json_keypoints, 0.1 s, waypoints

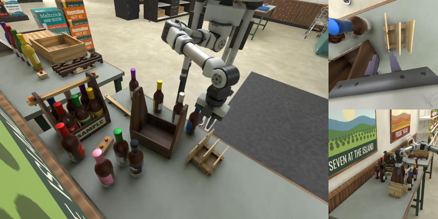R 793 15 217, -1 -1 -100, 42 91 -1, 30. Base. Camera 1233 -78 667, -71 -13 -69, -26 96 9
{"arm": {"points": [793.8, 16.5, 337.0, 782.2, -7.3, 217.3, 803.3, 38.1, 216.7]}, "base": [0.0, 0.0, 0.000]}

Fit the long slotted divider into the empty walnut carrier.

{"arm": {"points": [810.6, 31.2, 269.7, 798.1, 8.3, 149.9, 822.8, 52.0, 149.5]}, "base": [0.0, 0.2, 0.001]}
